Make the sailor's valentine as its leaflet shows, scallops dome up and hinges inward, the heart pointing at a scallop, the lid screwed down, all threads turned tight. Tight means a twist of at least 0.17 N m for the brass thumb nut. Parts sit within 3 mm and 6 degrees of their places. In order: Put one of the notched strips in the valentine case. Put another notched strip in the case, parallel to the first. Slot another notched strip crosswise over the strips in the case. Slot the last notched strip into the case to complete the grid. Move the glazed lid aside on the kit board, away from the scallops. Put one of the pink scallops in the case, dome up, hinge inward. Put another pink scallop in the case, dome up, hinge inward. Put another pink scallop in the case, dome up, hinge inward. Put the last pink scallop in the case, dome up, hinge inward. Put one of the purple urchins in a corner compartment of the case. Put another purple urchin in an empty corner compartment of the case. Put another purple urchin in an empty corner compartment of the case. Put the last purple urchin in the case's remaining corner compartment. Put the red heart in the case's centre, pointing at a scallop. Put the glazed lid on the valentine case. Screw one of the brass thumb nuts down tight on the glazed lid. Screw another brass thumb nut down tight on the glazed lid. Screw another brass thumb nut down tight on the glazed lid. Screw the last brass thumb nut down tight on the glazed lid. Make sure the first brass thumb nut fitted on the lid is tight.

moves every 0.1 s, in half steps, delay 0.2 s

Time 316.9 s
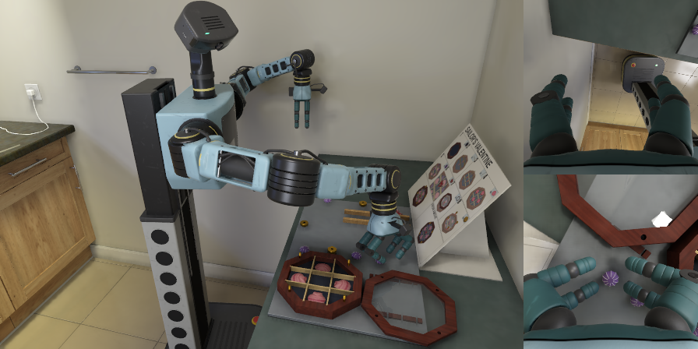C525 R574653439508597477406500466031t519476609i519524609m481524609r481476609e512575406 L532605589500600500491500400112t519566631i519434631m481434631r481566631e475576632

R500528498
R498518498
R496512498
hold
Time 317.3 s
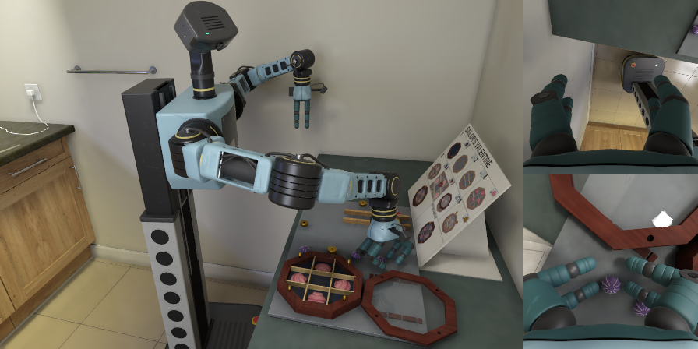C525 R574658438508597477406500466031t519476609i519524609m481524609r481476609e512577407 L532605589500600500490500400112t519566631i519434631m481434631r481566631e475576632

hold
Rm500500501r500499501
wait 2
R498504500t500511500i500489500m500489501r500511501
Rt500502499i500497499m500498499r500503499
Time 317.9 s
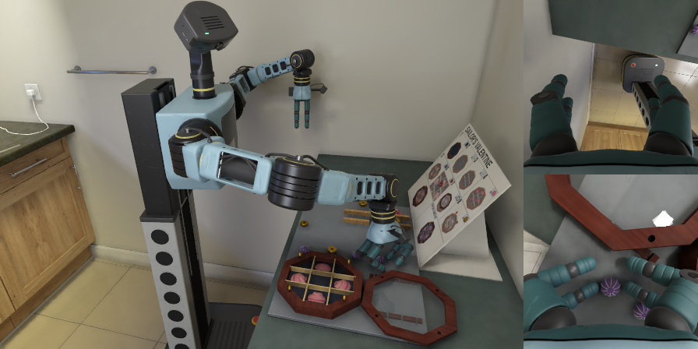C525 R574659438508597478406500466031t519476609i519524609m481524609r481476609e512578407 L532605589500600500490500400112t519566631i519434631m481434631r481566631e475576632

R498506498t500503498i500495498m500495498r500506498
Rt500503498i500495498m500495498r500505498
R498504498
Ri500497499
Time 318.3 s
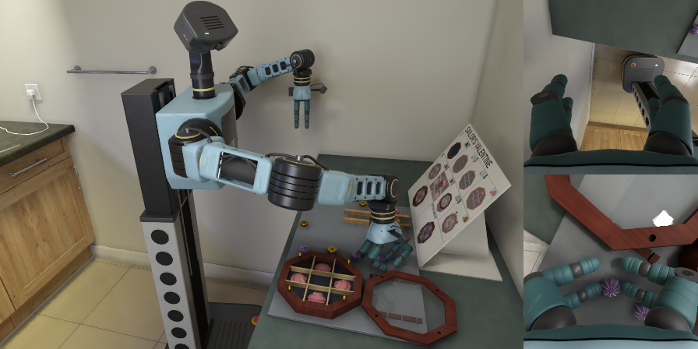C525 R574659439508597478406500466021t519481608i519518608m481519608r481481607e512578407 L532605589500600500490500400112t519566631i519434631m481434631r481566631e475576632

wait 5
R498502498
R498496498
R498488498
R498480498
R498472498
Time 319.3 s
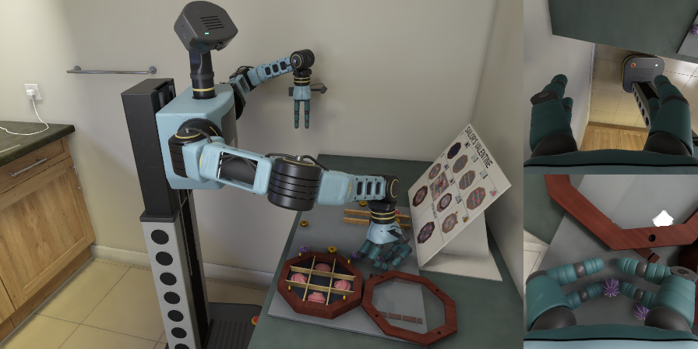C525 R574659439508597478406500466013t519485607i519514607m481518608r481482608e512578407 L532605589500600500490500400112t519566631i519434631m481434631r481566631e475576632

R489464491
R478456480500498500500e480470476
R456456458500494500500
R433462436500492500500
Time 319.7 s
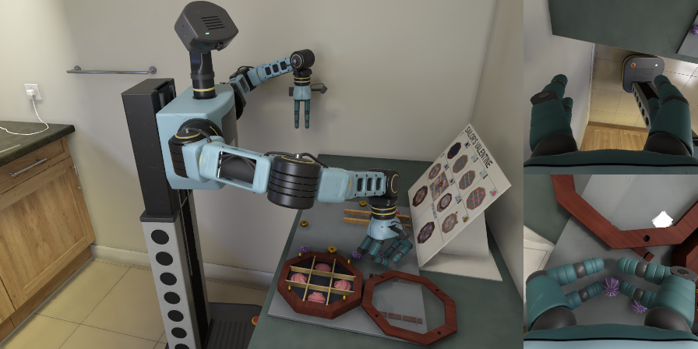C525 R574655438508597477406500465013t519485607i519514607m481518608r481482608e511576406 L532605589500600500491500400112t519566631i519434631m481434631r481566631e475576632

R416472420500490500500
R407480413500488502500
R405490411500488502500
R405496411500488502500
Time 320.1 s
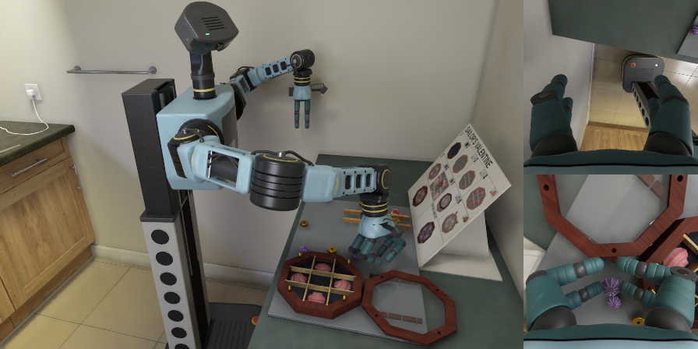C525 R565648429510597478408501462013t519485607i519514607m481518608r481482608e501572395 L532605589500600500490500400112t519566631i519434631m481434631r481566631e475577632

R411502416500488502500
R420506426500490502500
R436510440498492502500
R451514457498494502500
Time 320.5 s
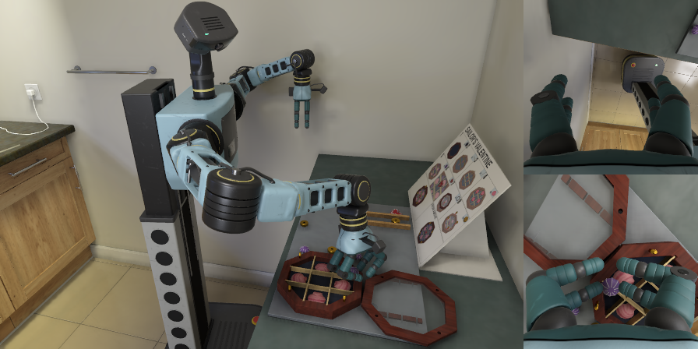C525 R549647414512597479411501455013t519485607i519514607m481518608r481482608e482573383 L532605589500600500491500400112t519566631i519434631m481434631r481566631e475577632

R471512475
hold
hold
hold
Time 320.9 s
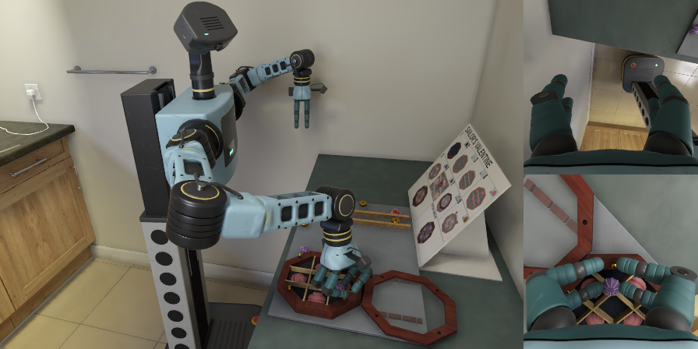C525 R540649405512597479413500451013t519485607i519514607m481518608r481482608e470576379 L532605589500600500491500400112t519566631i519434631m481434631r481566631e475577632

hold
hold
hold
R498498500
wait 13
R498508500
R498516500e506494501
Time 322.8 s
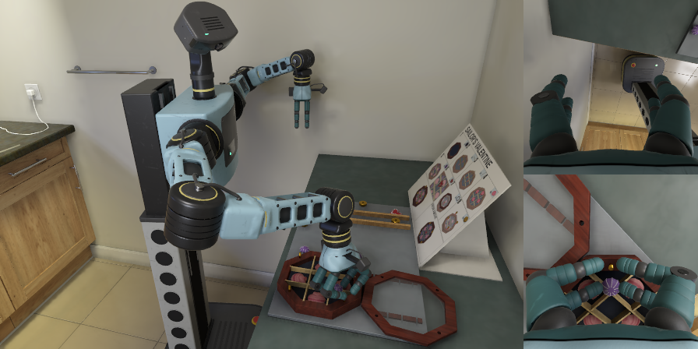C525 R540649404512597479413500451013t519485607i519514607m481518608r481482608e469576379 L532605589500600500490500400112t519566631i519434631m481434631r481566631e475577632

R498518500
R498516500
R498512500
R498508500
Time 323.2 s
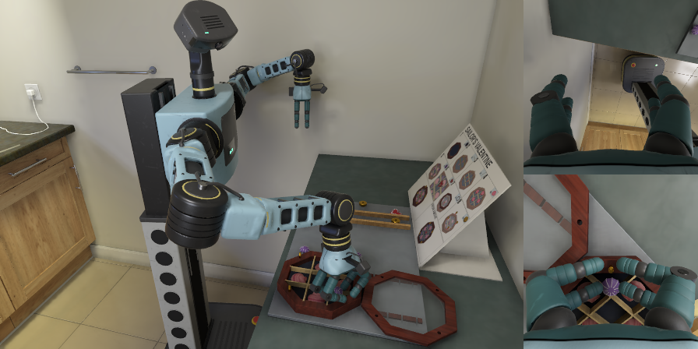C525 R540651404512597479413500451013t519485607i519514607m481518608r481482608e470575379 L532605589500600500490500400112t519566631i519434631m481434631r481566631e475576632

hold
hold
hold
hold
hold
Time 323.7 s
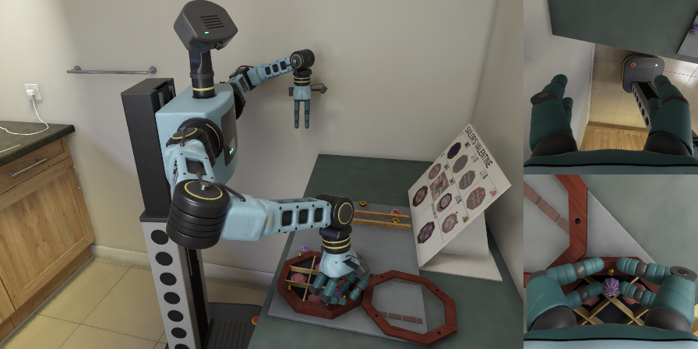C525 R540653404512597479413500451013t519485607i519514607m481518608r481482608e471576379 L532605589500600500490500400112t519566631i519434631m481434631r481566631e475576632

Rt500499501i500501501m500498499r500502499
Rt500496502i500504502m500501500r500499500
Rt500494501i500506502m500503500r500497500
Rt500495501i500506502
Ri500504501m500503501r500497501
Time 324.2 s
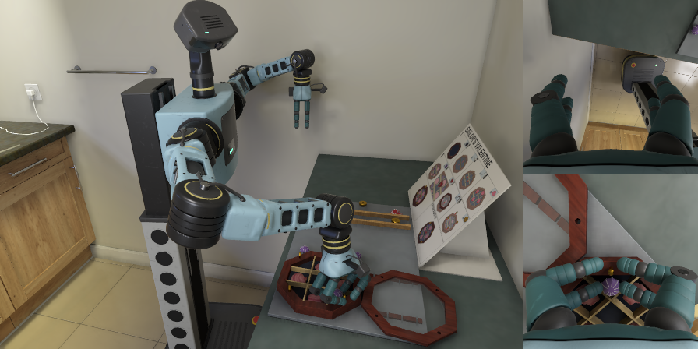C525 R540653404512597479413500451015t519484608i519515608m481518609r481482609e471576379 L532605589500600500491500400112t519566631i519434631m481434631r481566631e475576632

Rm500501500
hold
Rm500501501r500498501
hold
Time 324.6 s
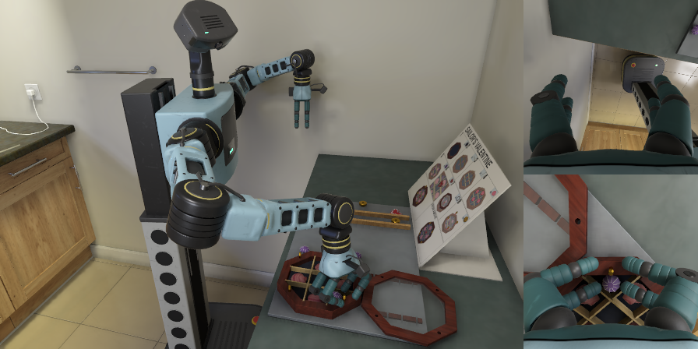C525 R540653404512597479413500451026t519479609i519521609m481520609r481480608e471576379 L532605589500600500490500400112t519566631i519434631m481434631r481566631e475576632

hold
R498494500t500497500i500503500m500504501r500494502
R498486500m500505501r500493502
R498474500m500505500r500493501
R500464504500504500500m500501500r500497500
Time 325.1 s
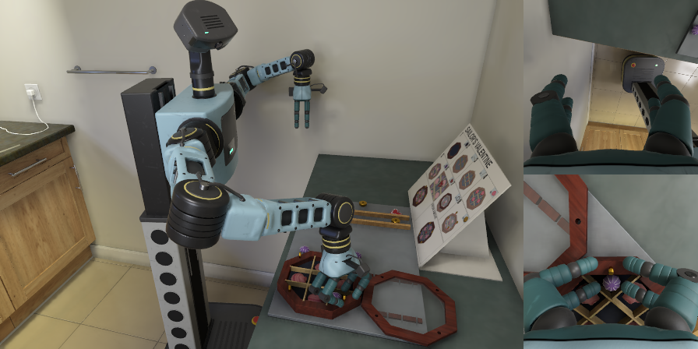C525 R540652404512597479413500451029t519477609i519522609m481522609r481478609e470576379 L532605589500600500490500400112t519566631i519434631m481434631r481566631e475576632

R506466518500520500500r500501500
R512472537500544500500r500501499
R522482562500570500500
R530490583500592500500
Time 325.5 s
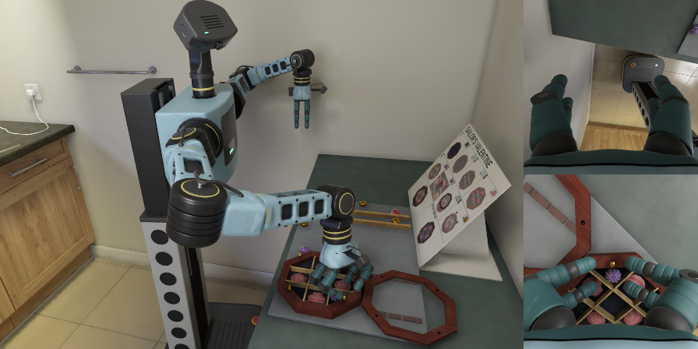C525 R540647406511597478410500456032t519476609i519524609m481525609r481475610e470575379 L532605589500600500491500400112t519566631i519434631m481434631r481566631e475576632

R534496599500604500500r500501500e620480552
R535500605500610500500
R535504609500610500500
R535508609500608500500
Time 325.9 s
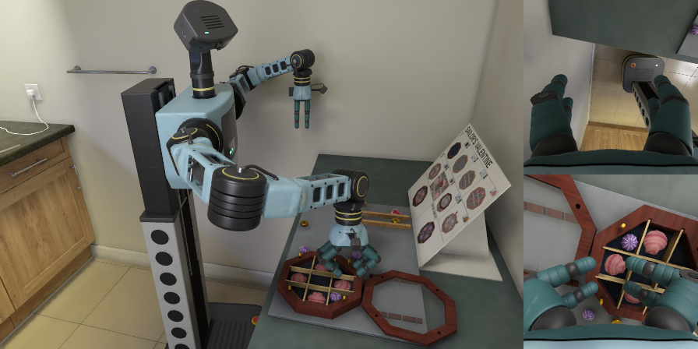C525 R545646420498597476400500509032t519476609i519524609m481524609r481476609e486572385 L532605589500600500490500400112t519566631i519434631m481434631r481566631e475576632

R532518601500598500500
R529524590500586498500
R520530564502562498500
R512532541502540498500
